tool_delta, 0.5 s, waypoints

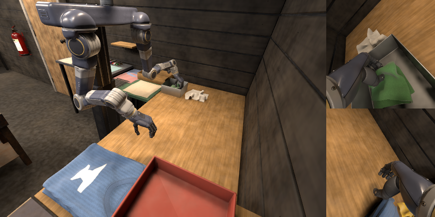R -67 516 550, 0 100 0, 99 0 14, 45, tips 15 16 124, 21 77 125, 4 77 125, -13 77 122, -27 80 110. L 175 628 1311, -9 100 4, -89 -10 46, 7, tips 12 -37 123, 21 -59 126, 4 -60 126, -13 -55 122, -28 -55 109. Base. Camera 1469, 3 55 83, 100 -5 0

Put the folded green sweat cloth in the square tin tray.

R500500500500500500499t500500500i500500500m500499500r500499500l500500500 L500499502503500500493t504484495i499509497m500506497r501501500l500499500 B500500500
